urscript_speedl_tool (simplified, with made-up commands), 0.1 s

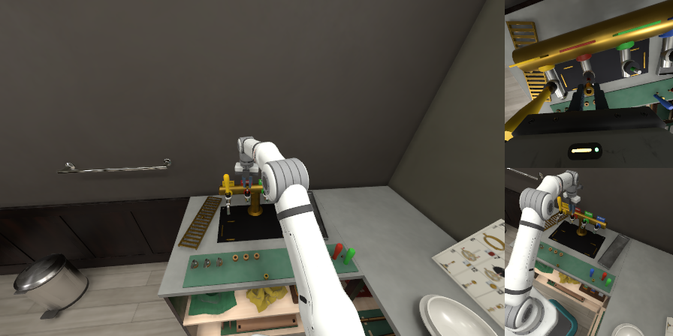R -26 531 685, 0 100 0, 100 0 -9, 18. Base. Camera 806, 0 53 85, 100 0 0

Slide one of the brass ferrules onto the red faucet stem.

speedl(in_tool([0.001, 0.000, 0.053, 0.00, 0.00, 0.00]), a=5)
rq_move(254)
set_base([0.000, 0.000, 0.00])
